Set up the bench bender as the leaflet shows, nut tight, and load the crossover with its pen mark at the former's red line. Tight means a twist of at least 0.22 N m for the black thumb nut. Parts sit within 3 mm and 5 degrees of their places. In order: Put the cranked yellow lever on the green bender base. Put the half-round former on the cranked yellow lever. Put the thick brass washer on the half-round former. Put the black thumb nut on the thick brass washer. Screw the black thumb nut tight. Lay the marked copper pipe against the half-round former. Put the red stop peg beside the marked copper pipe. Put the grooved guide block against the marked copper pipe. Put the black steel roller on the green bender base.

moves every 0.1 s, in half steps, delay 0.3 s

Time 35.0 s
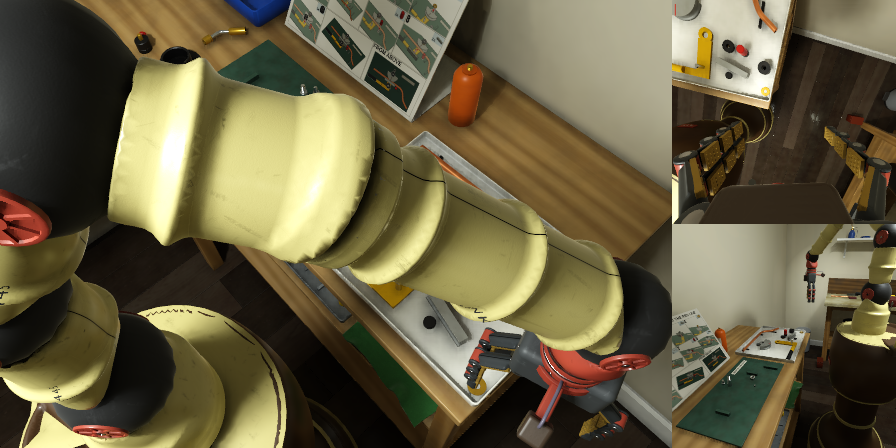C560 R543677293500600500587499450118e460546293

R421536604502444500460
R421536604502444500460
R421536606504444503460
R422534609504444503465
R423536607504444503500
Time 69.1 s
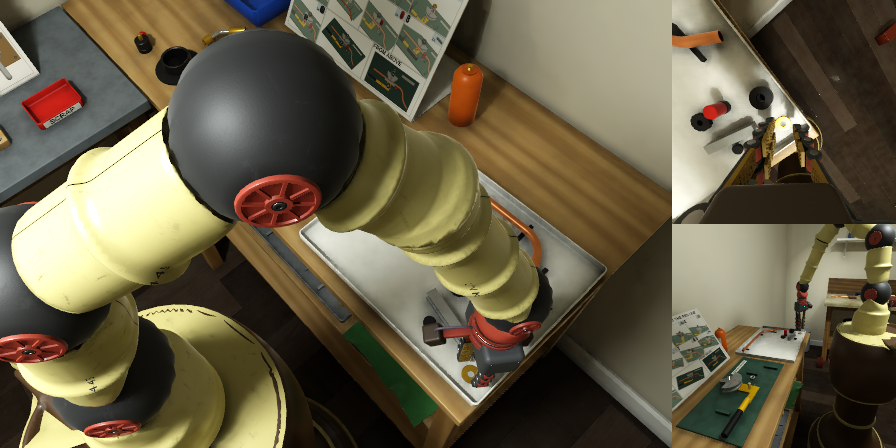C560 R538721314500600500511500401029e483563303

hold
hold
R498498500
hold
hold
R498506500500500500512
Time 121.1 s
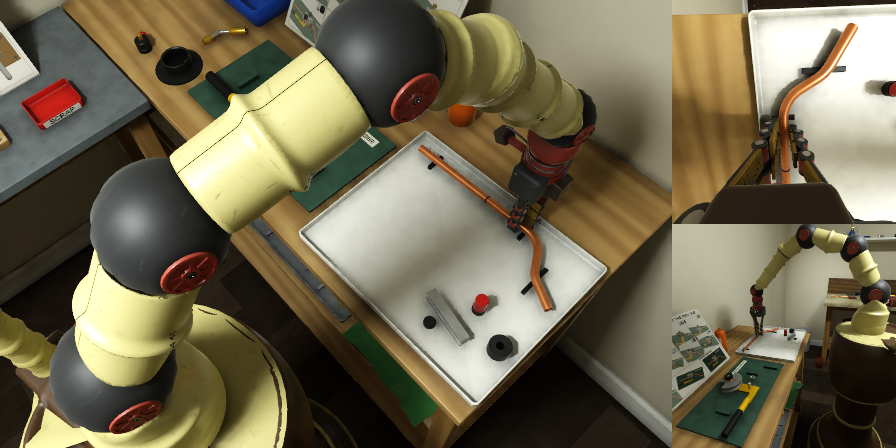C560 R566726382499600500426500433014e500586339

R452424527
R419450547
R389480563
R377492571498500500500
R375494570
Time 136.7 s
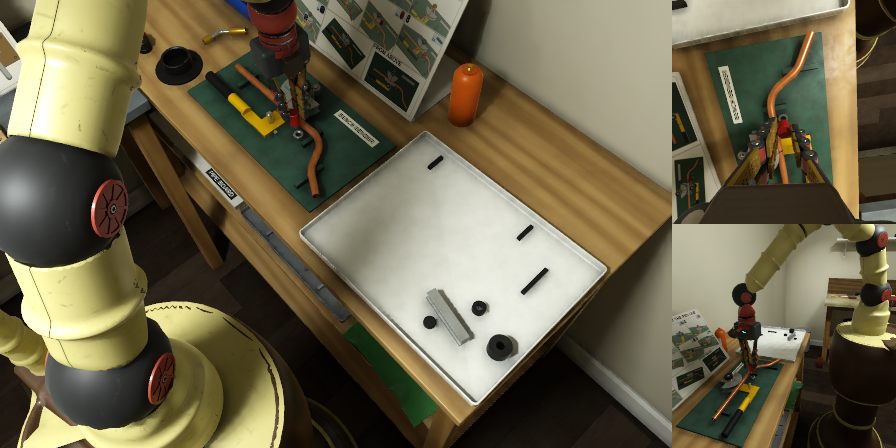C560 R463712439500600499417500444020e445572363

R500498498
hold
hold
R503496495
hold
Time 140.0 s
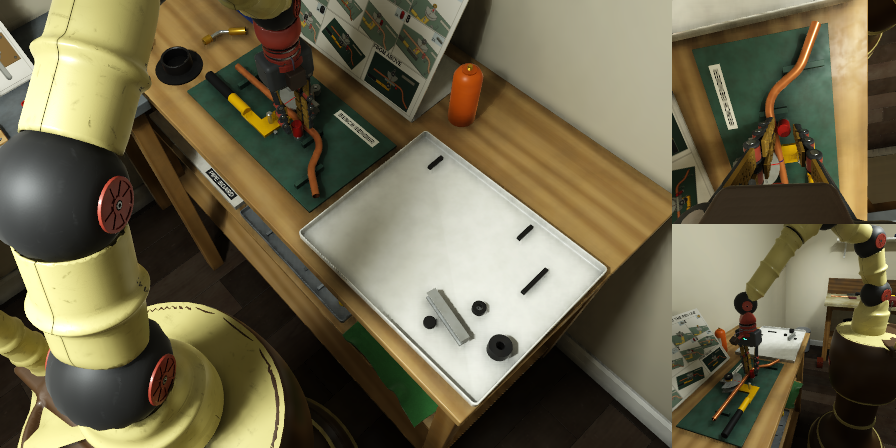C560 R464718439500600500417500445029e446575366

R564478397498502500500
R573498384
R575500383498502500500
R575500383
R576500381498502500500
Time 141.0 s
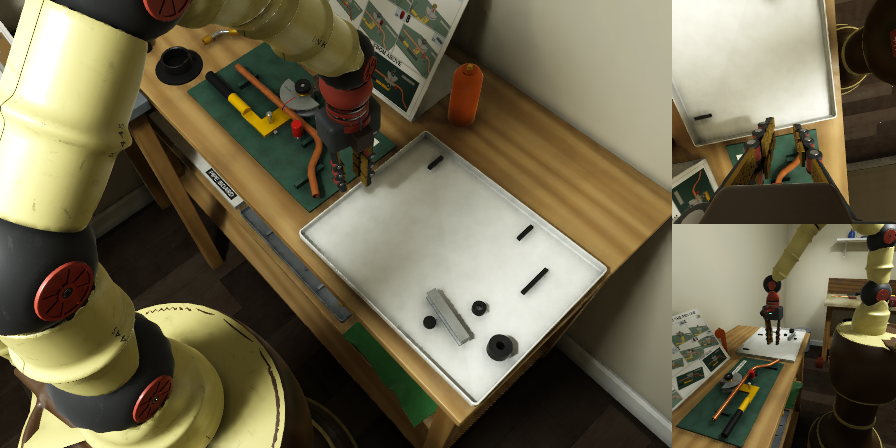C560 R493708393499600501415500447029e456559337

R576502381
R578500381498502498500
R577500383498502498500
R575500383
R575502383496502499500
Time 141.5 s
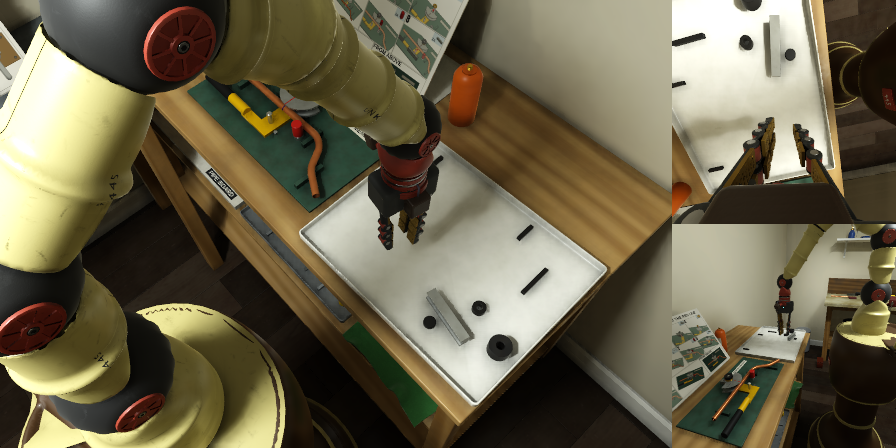C560 R512709364499600501414499449029e463557324

R570508390496502497500
R563518405
R540526433498502498500
R522530464
R507522487
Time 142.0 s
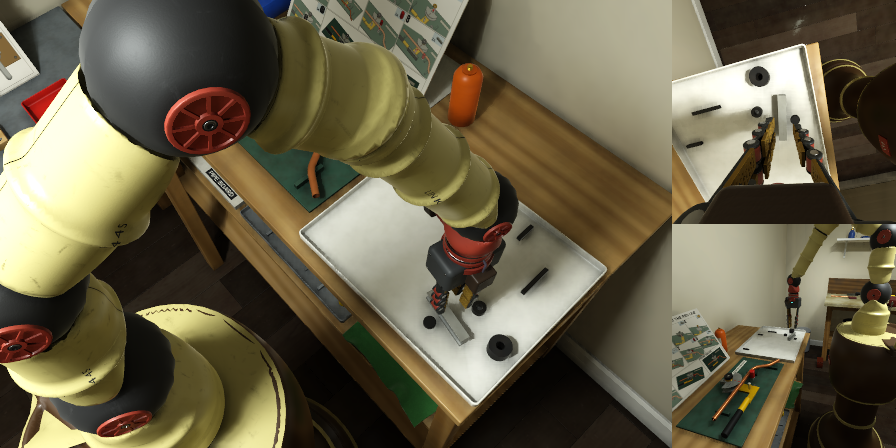C560 R531710335499600501413500450029e472557312

R498512498
hold
R498496500498500500500
R498496500
hold
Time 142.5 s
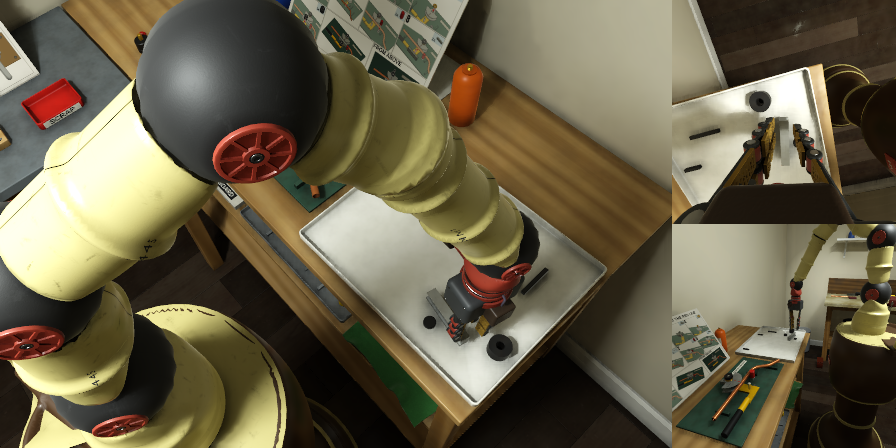C560 R535716329500600501413500451029e478561309

R498502502500500500497
R498512502
R495524503
R496528501
R498524502500500498497
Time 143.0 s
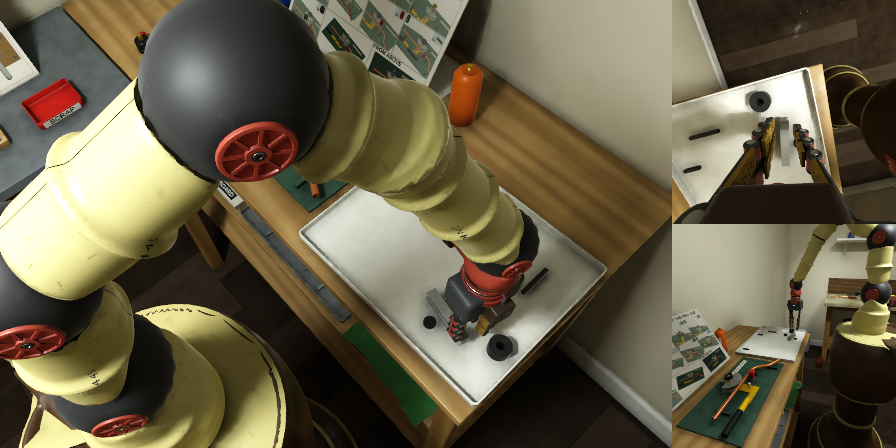C560 R536716329499600500413500451029e479561310

R498518500
R496516499
hold
hold
hold
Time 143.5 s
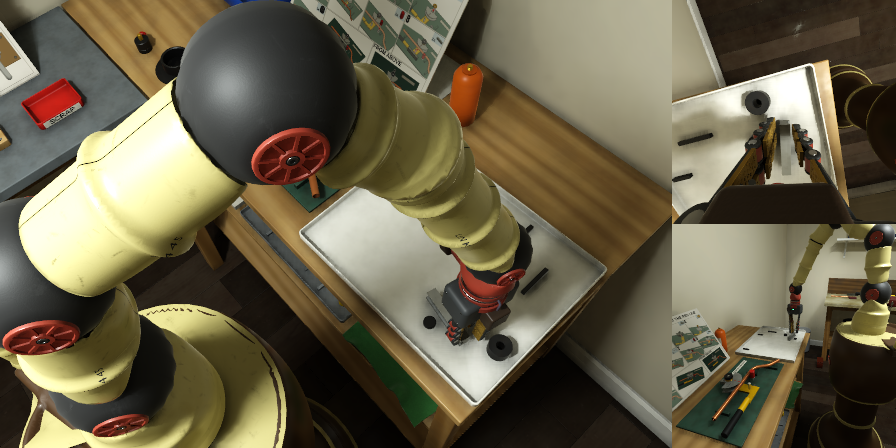C560 R535723329500600500413500451026e483565311

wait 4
R496496501
R494496501
hold
hold
hold
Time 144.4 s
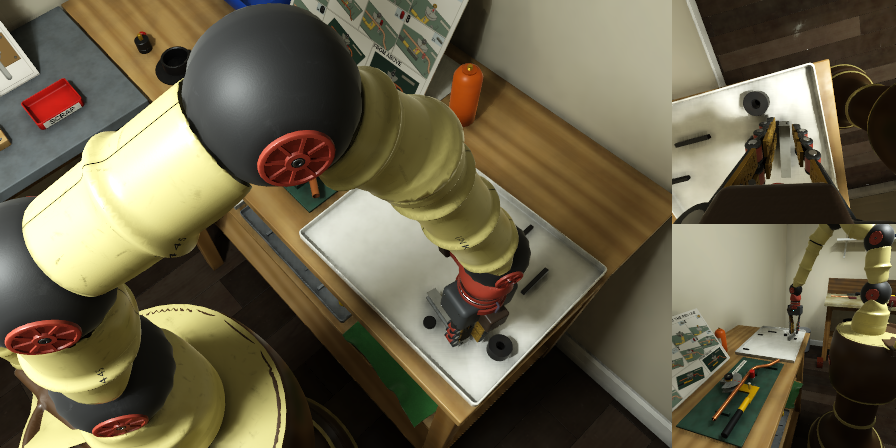C560 R535724329500600500413500451026e483566312

R498496500500500500474
hold
hold
hold
hold
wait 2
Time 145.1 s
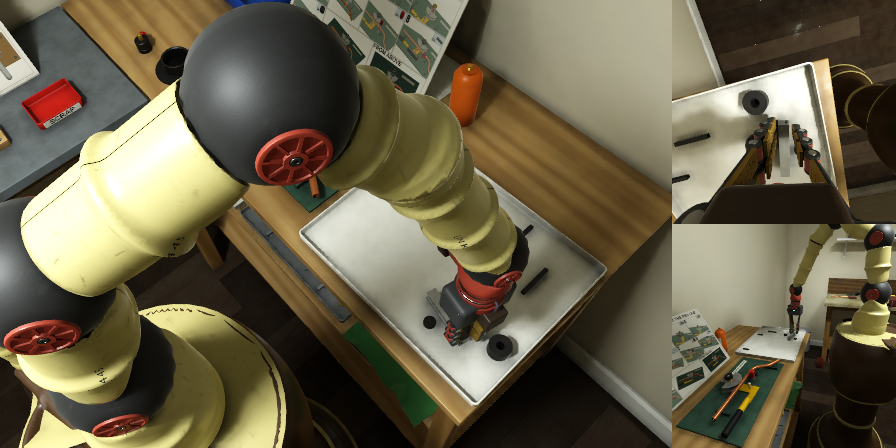C560 R535724329500600500413500451023e483565312

hold
R498492500
R498472500
R498448502
R493426507500496500500
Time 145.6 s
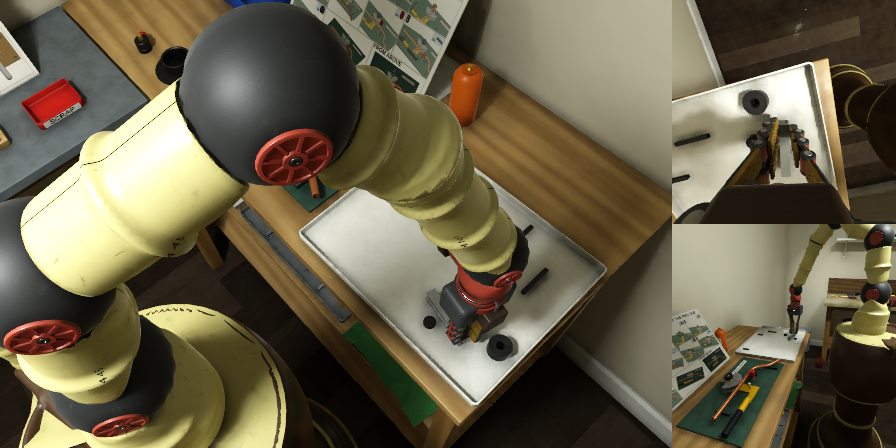C560 R535724329500600500413500451017e483565312

R484420517500486500500
R466432548500464500500
R443454578500442502500
R428476600500428502500
R425488607502422502500
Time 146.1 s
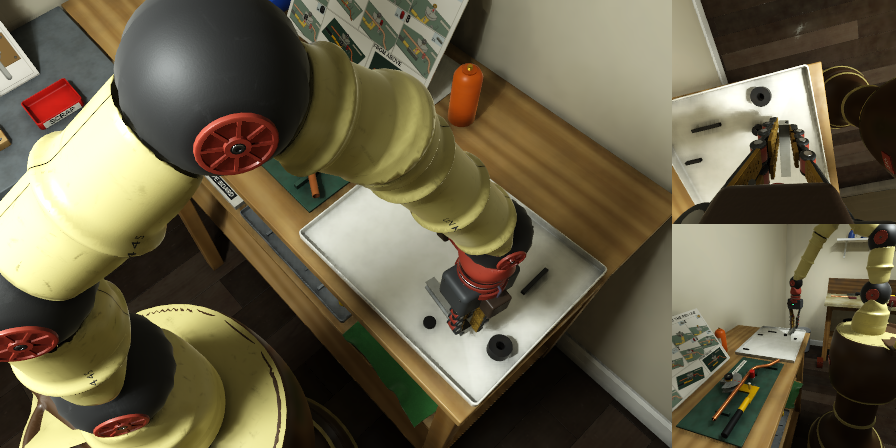C560 R534711331501600500415501448017e474558310

R422496609502418502500
R423498607504418503500
R423498607504418503500
R422496609504418503500
R422496609502418502500
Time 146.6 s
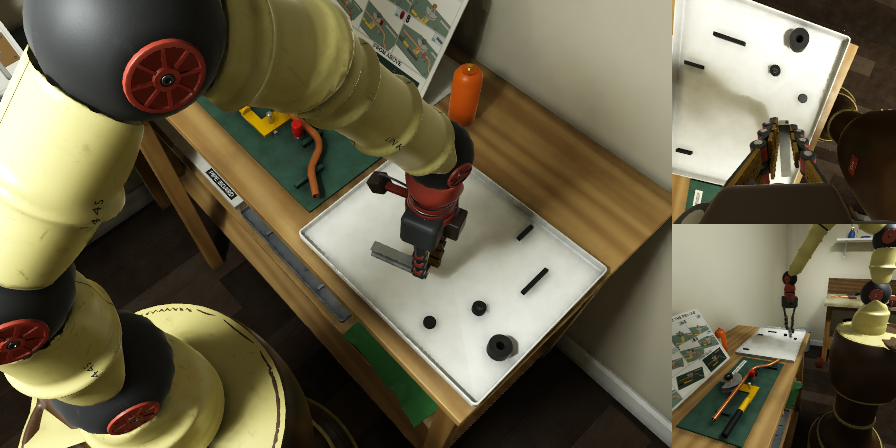C560 R516705357501600499466499406017e462555320

R422498609502418502500
R423498607502418502500
R425496607504418503500
R425496607504418503500
R424496609504418503500
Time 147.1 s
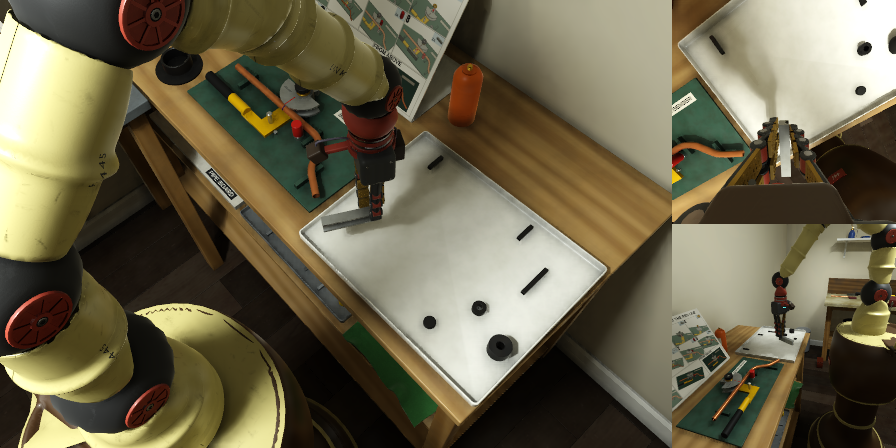C560 R499705382501600499528498404017e456556329

R425498607502418502500
R425498607502418502500
R425498607502418502500
R424496609502418502500
R425496607502418502500
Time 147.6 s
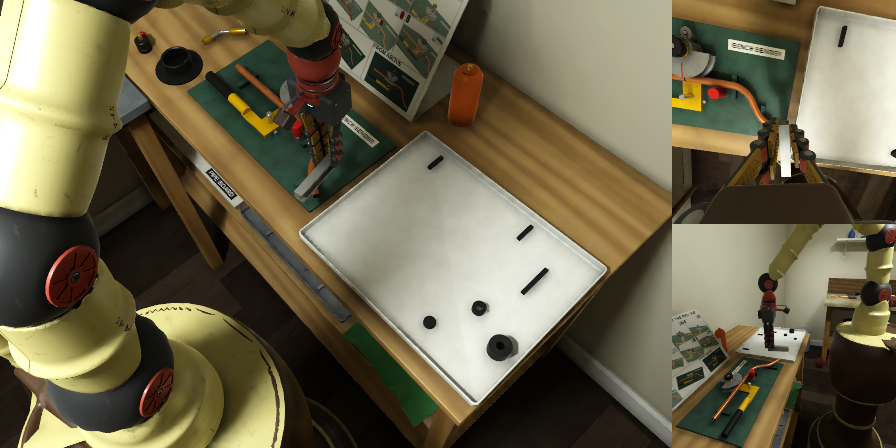C560 R479705409501600499584499446017e450560343

R427496607502418502500
R427498607502418502500
R427500605502420502500
R434514594502426502500
R445526578504440503500
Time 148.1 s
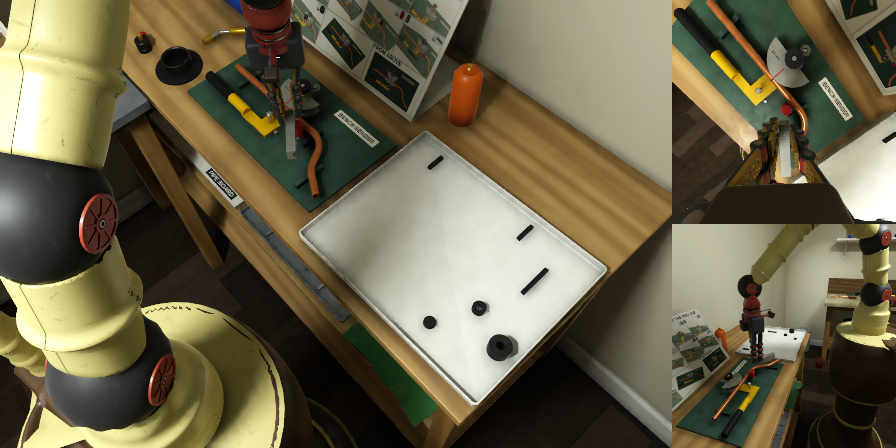C560 R460705437501600499599499514017e443567359

R466536546504462503500
R486532520504482501500
R498520500
hold
hold
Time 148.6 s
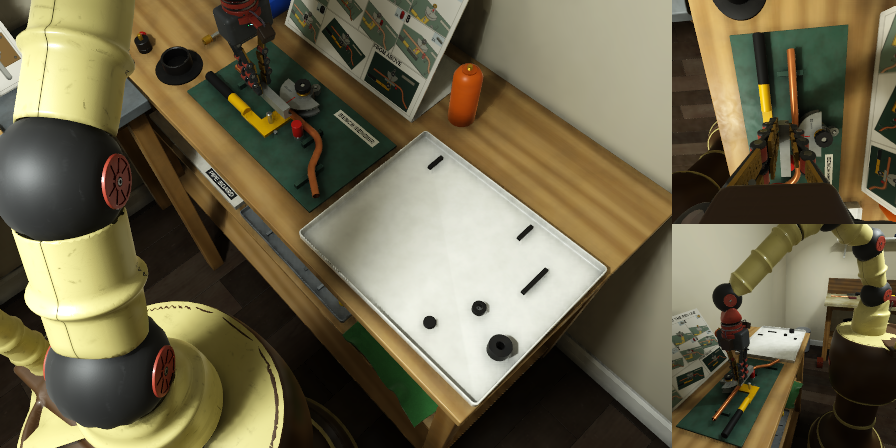C560 R445710459500600499576501565017e436579373

hold
hold
R502498498
R503496496
hold
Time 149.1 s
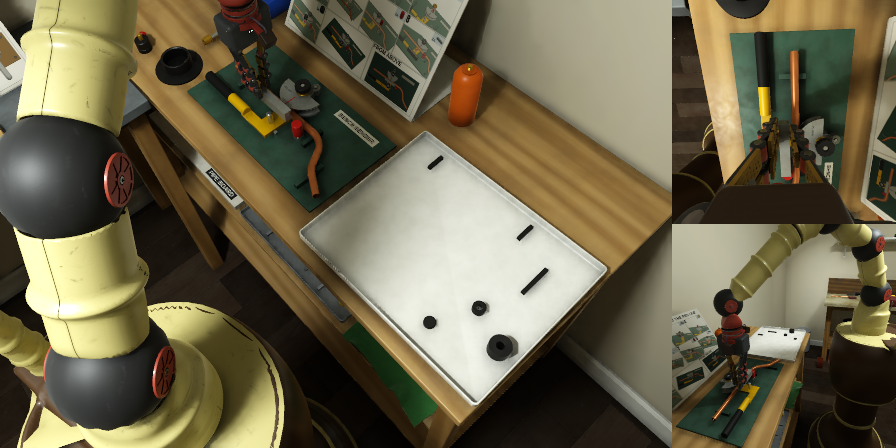C560 R445712459500600500575500566017e436580374

hold
R501496496
hold
hold
R503500496
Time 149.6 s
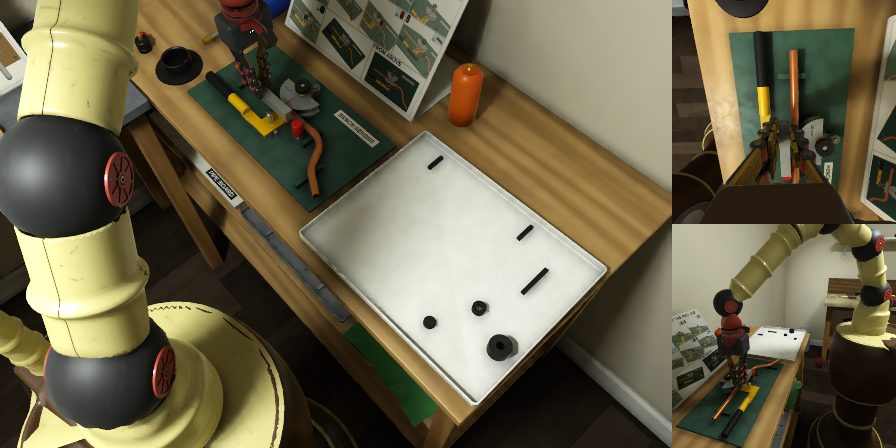C560 R445713459500600500575500566017e436580374

R503506496
R503508495500502500500
R503508495
R503506496
R501508496
R501508496
R501510496
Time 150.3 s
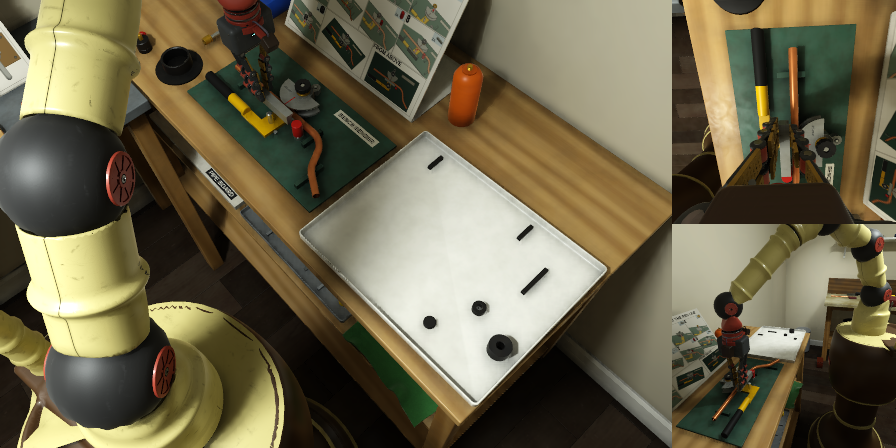C560 R446715459500600500575500566017e437581375

R500508498
R500508498
R500506498
R502508498
R504506499
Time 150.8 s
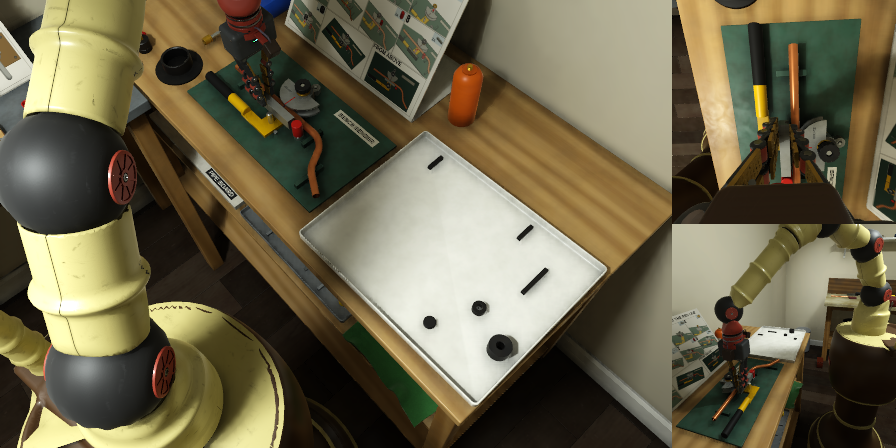C560 R446718459500600500575500566017e437583377

R506502501
R507498504
R509496504
R508496502
R504496501
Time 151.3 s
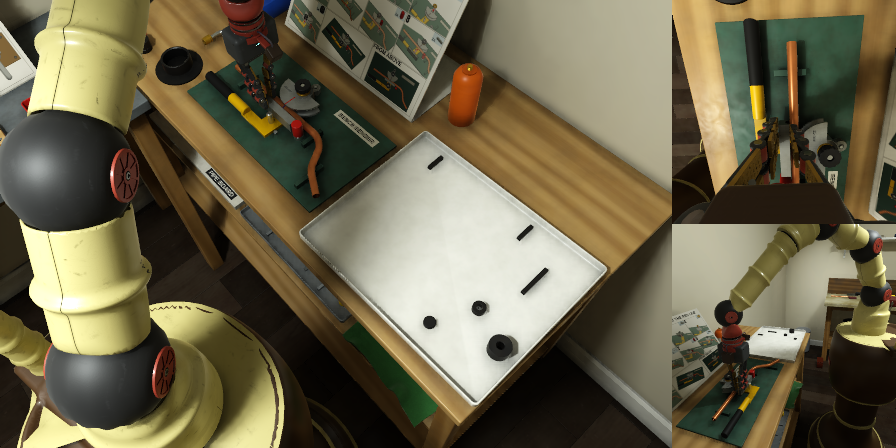C560 R447721459500600500575500566017e437585377

hold
R500496498
hold
R500496498500500500514
R500496498500500500505
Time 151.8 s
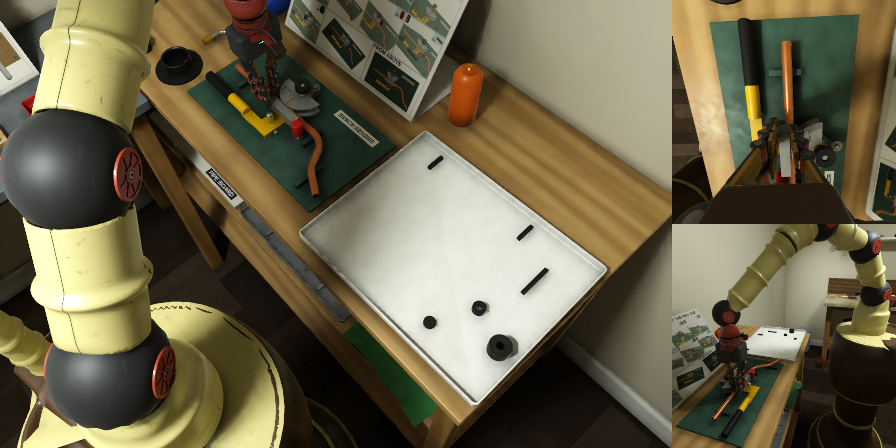C560 R448721460500600500575500566017e438585378

hold
hold
hold
R500490498
R500482498
R500474498
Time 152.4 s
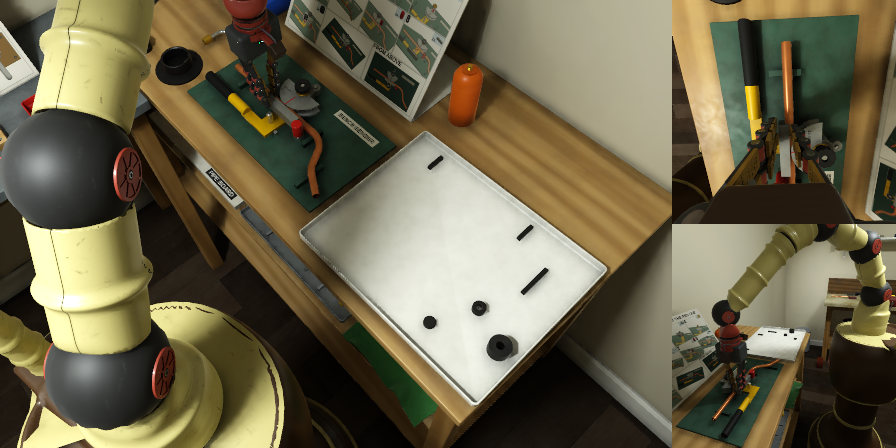C560 R448721460500600500575500566022e438586378

R501470494
R507456487
R515442475500502500500
R540448445500506500500
R563470411500510502500
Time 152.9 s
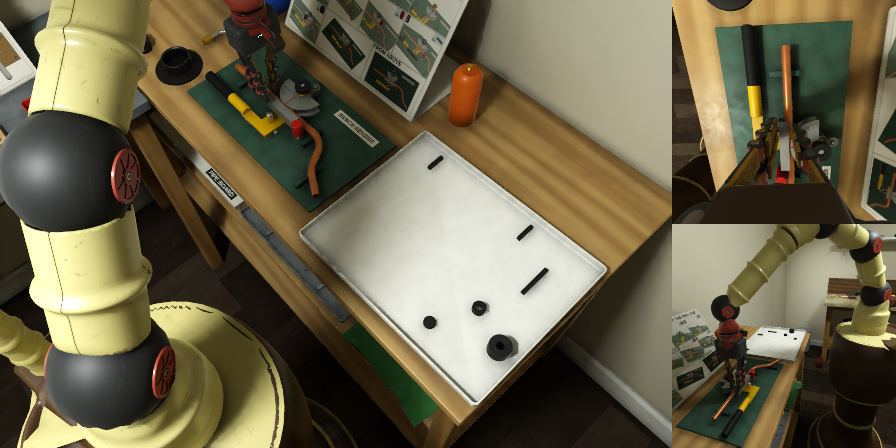C560 R448716460500600500575500566022e438583377

R580490390500512502500
R583496386500512500500
R583498386498510500500
R583498384496510499500
R583498384498512500500
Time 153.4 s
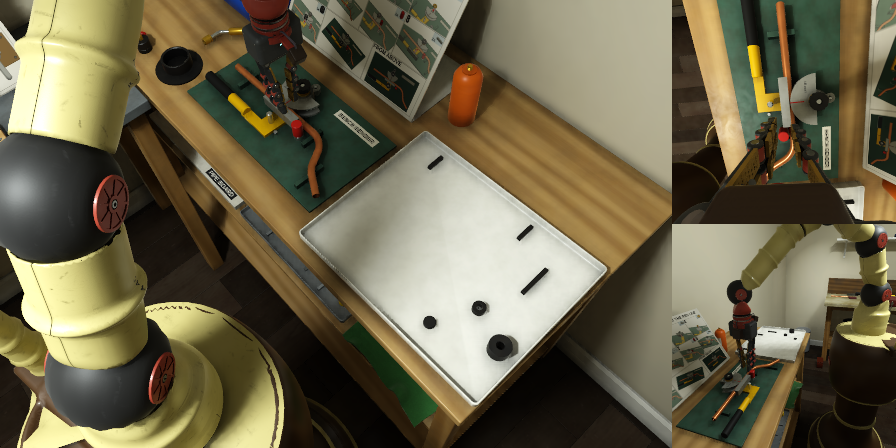C560 R462708442499600501580500560022e443572365

R583498384498512498500
R583498384498512498500
R585498385498512498500
R585498385498512500500
R585498385498510500500
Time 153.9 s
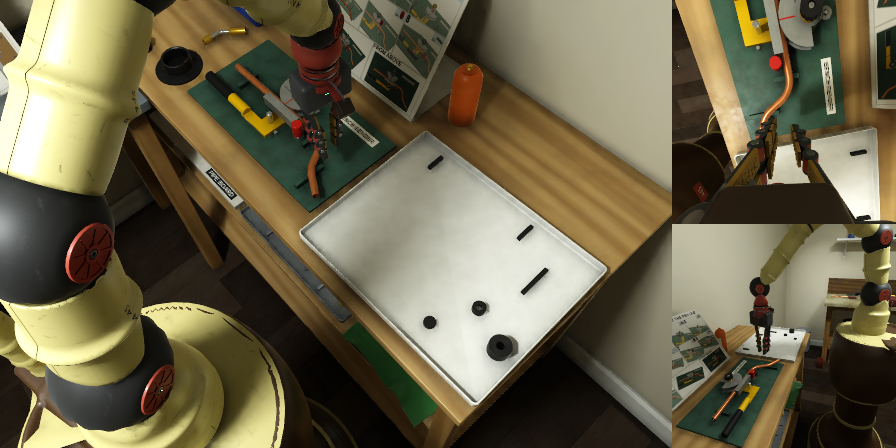C560 R483708414499600501585500552022e452564349

R585498385498510498500
R583498384498512498500
R583500384496512499500
R585500385496512499500
R585500385498512498500
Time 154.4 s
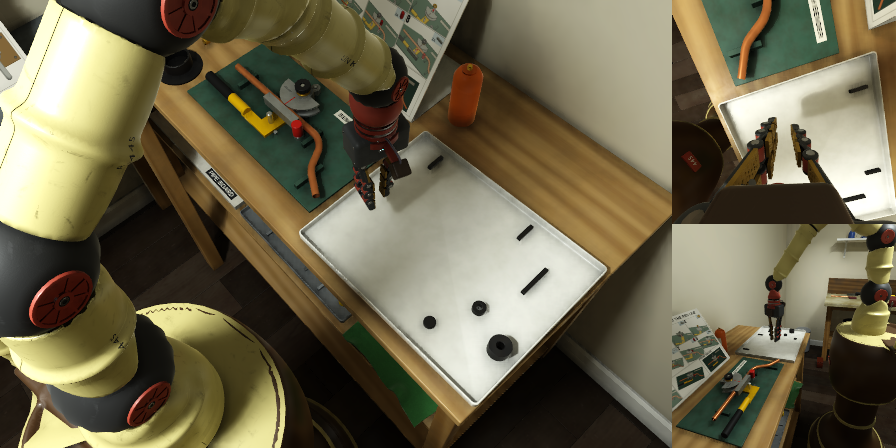C560 R506709383499600501591500543022e462559331

R585498385498512498500
R583498386498512498500
R585498387496512499500
R585500387496512499500
R585500387496510497500
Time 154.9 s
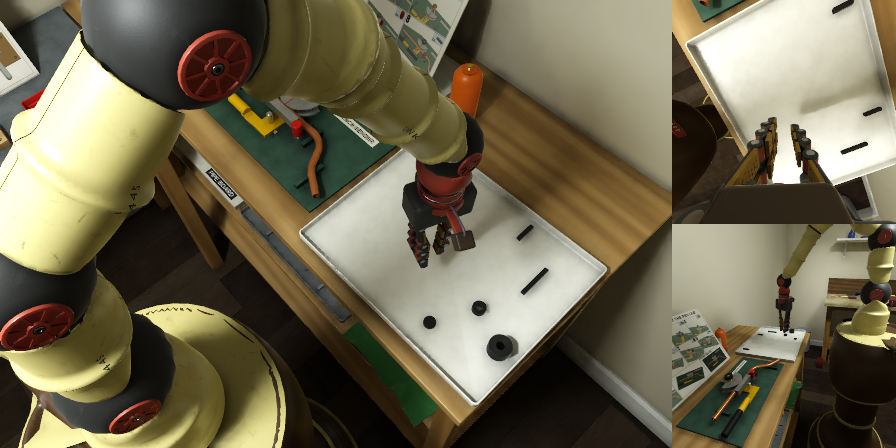C560 R525709357499600501594500534022e469558321

R577508395498510498500
R566516409498508498500
R543528441498506498500
R522530472
R506520493496502497500
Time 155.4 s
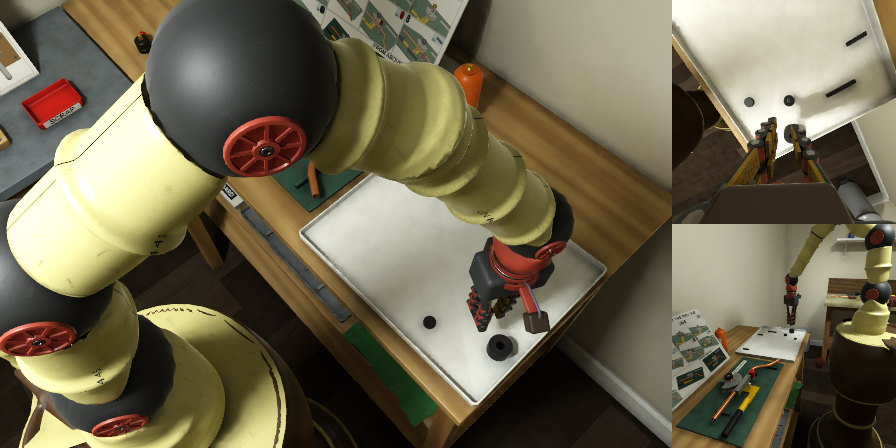C560 R545710330499600501597501525022e480561310

hold
R498498500
hold
R498498498500500500500
hold
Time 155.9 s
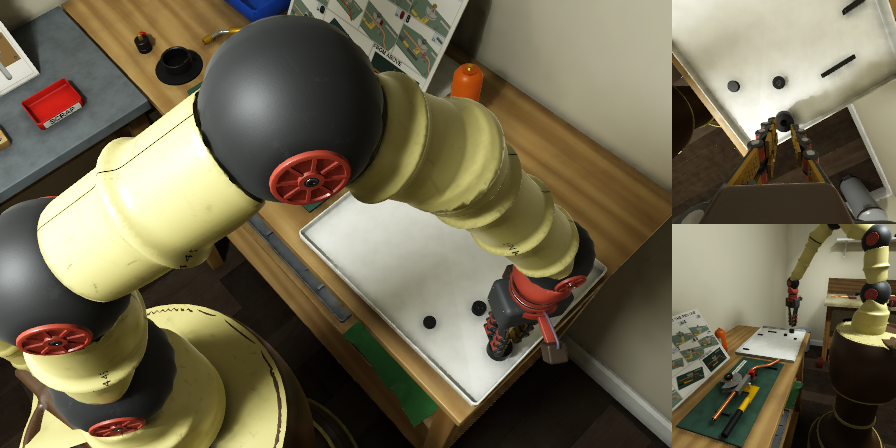C560 R550715324500600500597500523022e486565308

hold
hold
R496496501
R494496501
R494496501
R496496501
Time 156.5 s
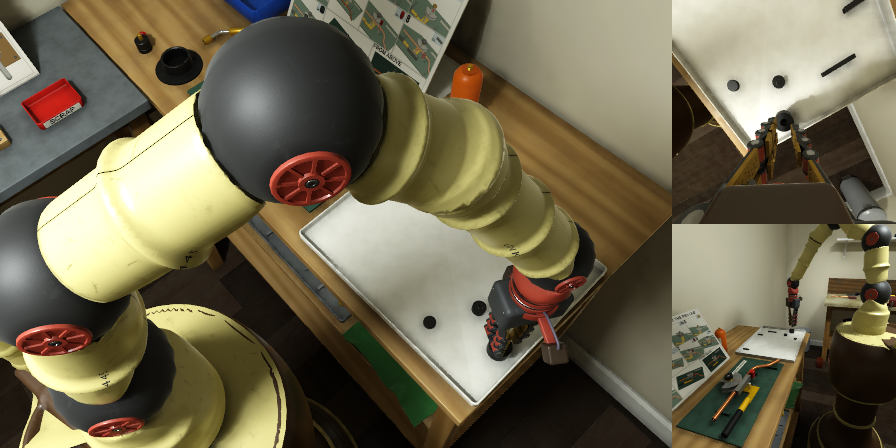C560 R550716324500600500597500523022e486565308

hold
hold
hold
R498504500500500500528
R498510500
R498516500
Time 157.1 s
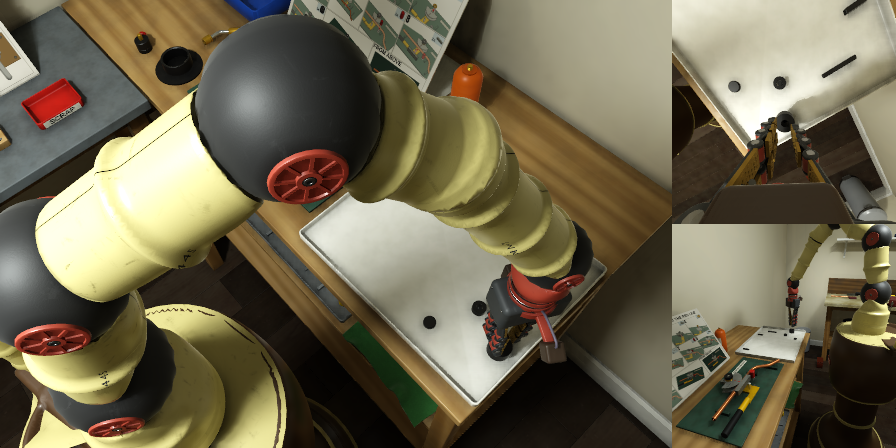C560 R549716324500600500597500523022e486565308

R498516500
R498516500
R498516500
R498518500
R498522500
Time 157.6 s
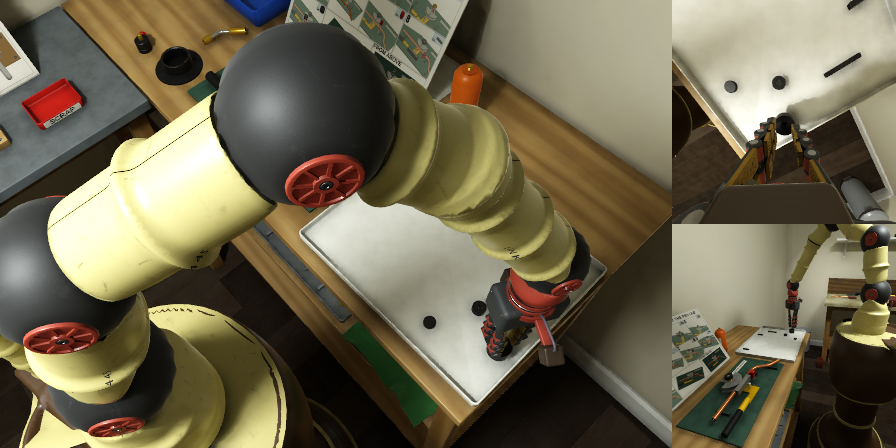C560 R550719324500600500597500523028e488566308

R498522500
R498520500
R498510500
hold
hold
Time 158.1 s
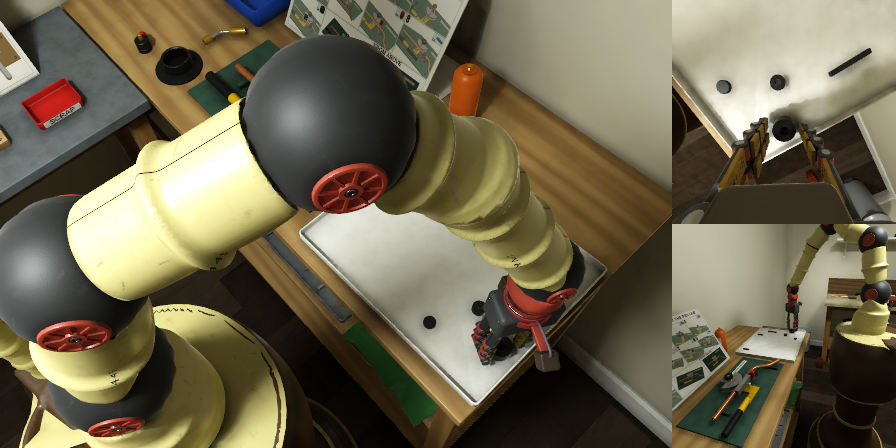C560 R550725324500600500597500523050e492570309

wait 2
R498496500500500500460
R498496500500500500460
R498496500500500500460
R496498499
hold
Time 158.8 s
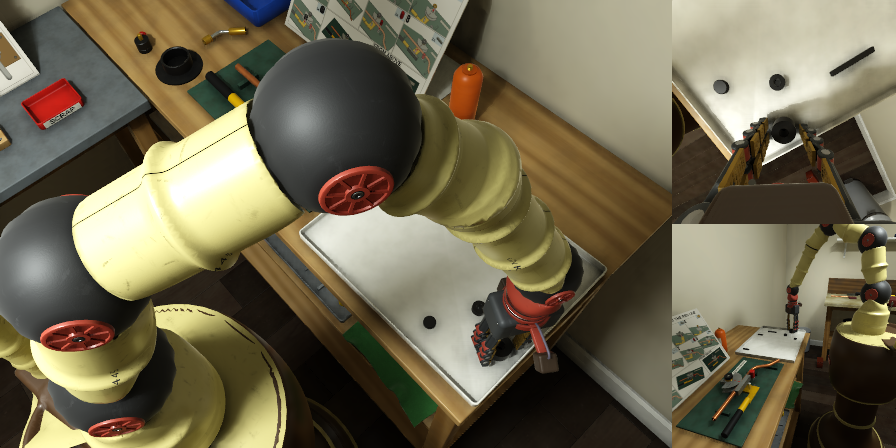C560 R550726324500600500597500523050e492571309

hold
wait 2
R498496500500500500460
R498496500500500500463
hold
hold
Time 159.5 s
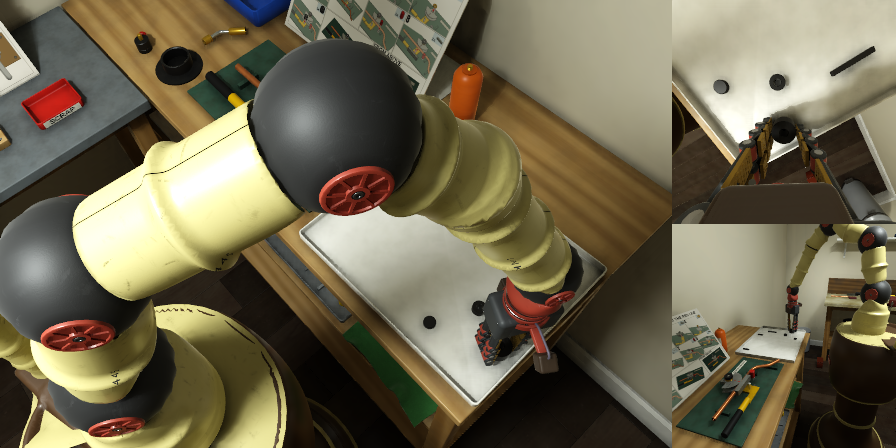C560 R550726324500600500597500523037e493571309

hold
hold
R498484500
R498460500
R495434503
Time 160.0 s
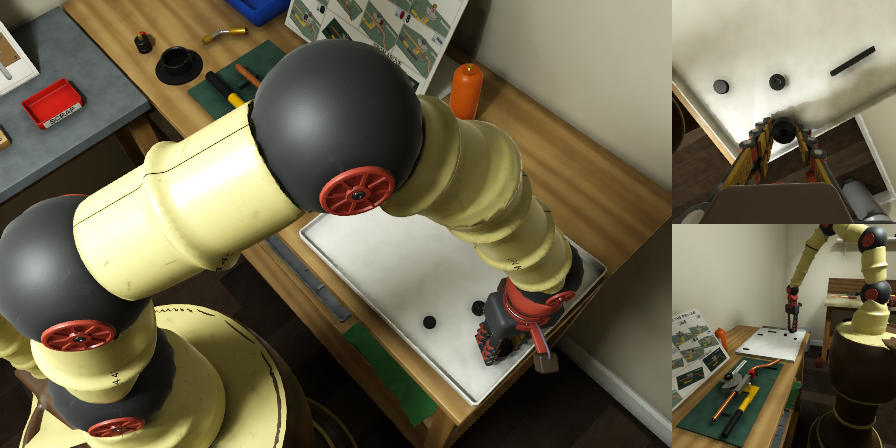C560 R550726324500600500597500523036e493571309

R490414510500502498500
R471420531500506500500
R446440564500512500500
R422468592500518502500
R412484608500520502500
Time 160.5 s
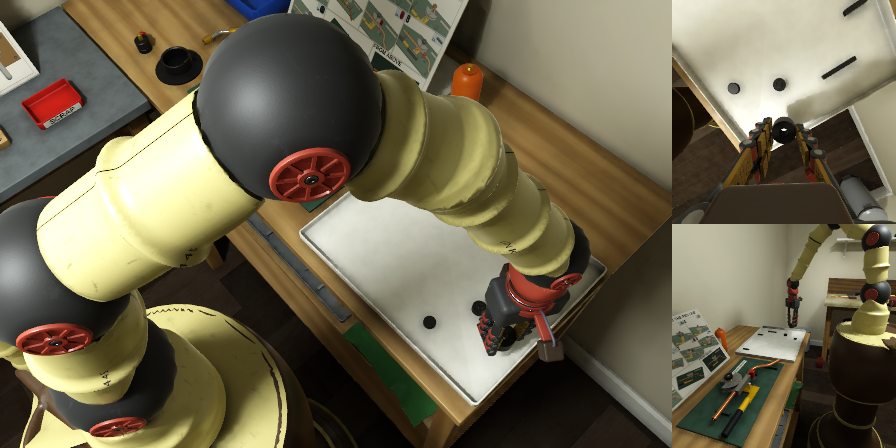C560 R549714325501600500598499522036e486565308

R407494612502522502500
R406496611502522500500
R404496611502522500500
R406494611502522500500
R406496611502522502500
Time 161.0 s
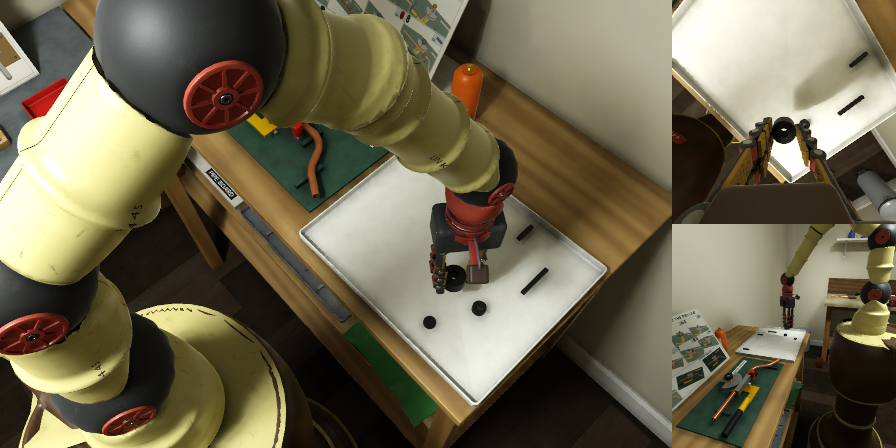C560 R529708350501600499600500505036e472558316

R408496612502522502500
R407498614504522503500
R407496614504522503500
R408496612504522503500
R408496612502522500500
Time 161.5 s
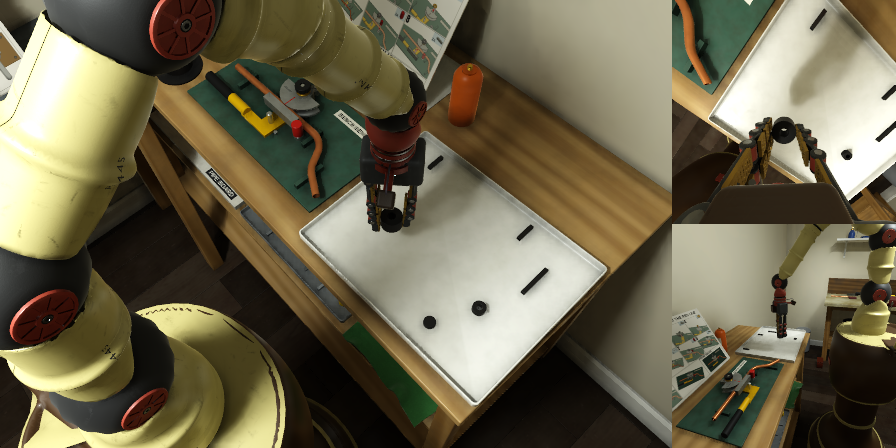C560 R506708378501600499599499486036e462557328

R408496612502522500500
R409496612502522500500
R409496612504522503500
R409496612504522503500
R409494612502522502500
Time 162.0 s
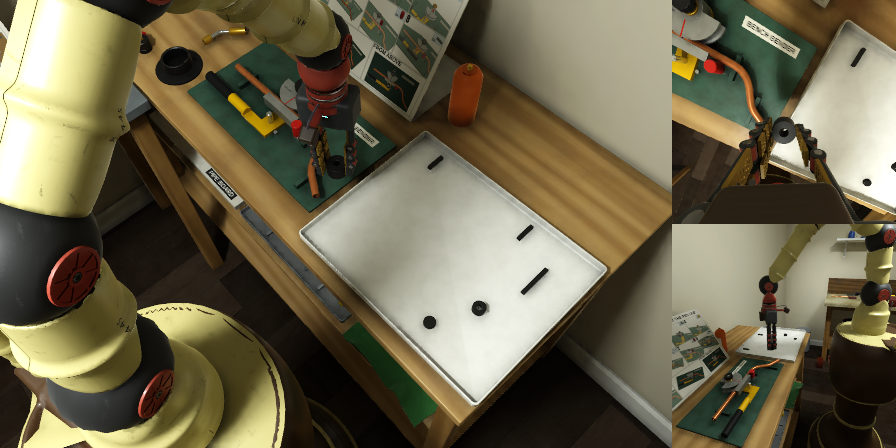C560 R482707407501600499595499468036e452560342

R409494612502522500500
R413502607502520500500
R421512596504518501500
R443522570504514503500
R467528540
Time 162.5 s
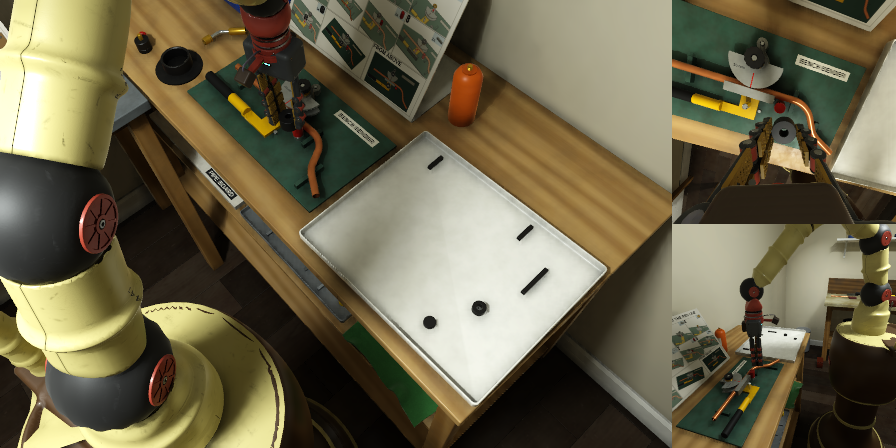C560 R459707435501600499587499450036e443567357

R489526514502504500500
R500514502502502500500
hold
hold
hold
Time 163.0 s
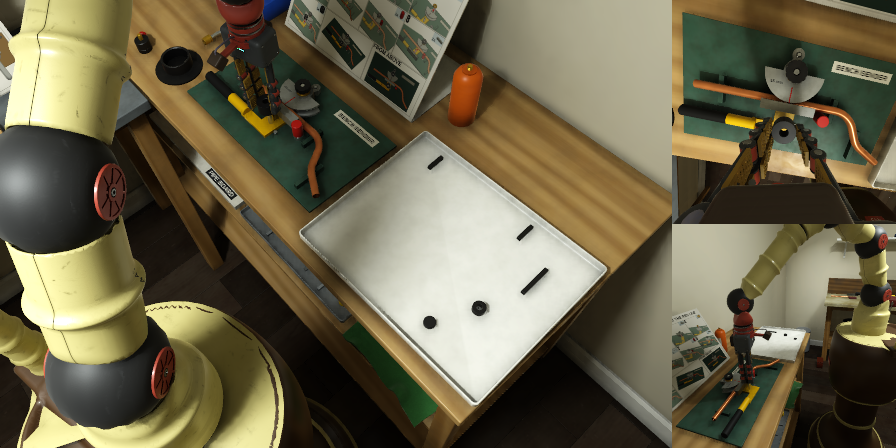C560 R449714448500600499582499443036e438575368

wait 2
R501494494
R503494495
R503496495
R503496496
hold
